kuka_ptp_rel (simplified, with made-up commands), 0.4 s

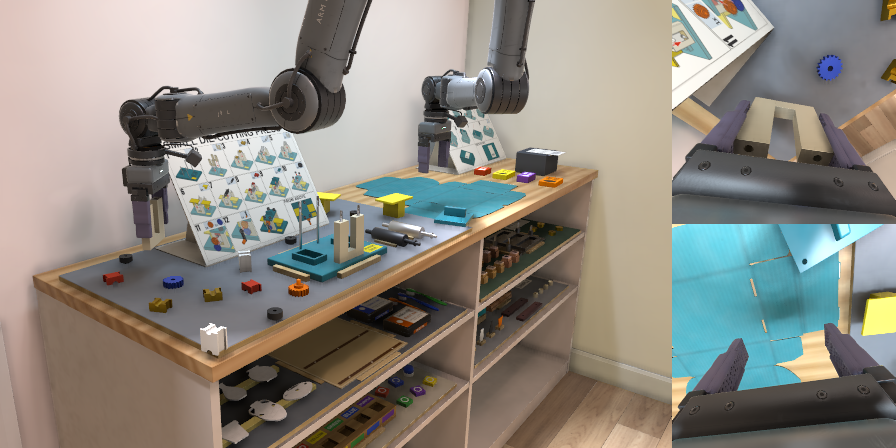R joints 1 0 42 90 -16 -91 -25, 349 -489 962, 0 0 -100, 0 100 0, 94. L joints 13 2 8 74 6 -86 21, 501 320 952, 1 0 -100, -57 82 0, 80. Torso joints 773. Base. Camera -498 977 1307, 60 -74 -30, -77 -63 0

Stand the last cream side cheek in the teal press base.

L: PTP_REL {A1 -7.93, A2 -0.33, A3 -5.46, A4 18.69, A5 -0.39, A6 -10.93, A7 -0.11}
L: GRIP(70.1)
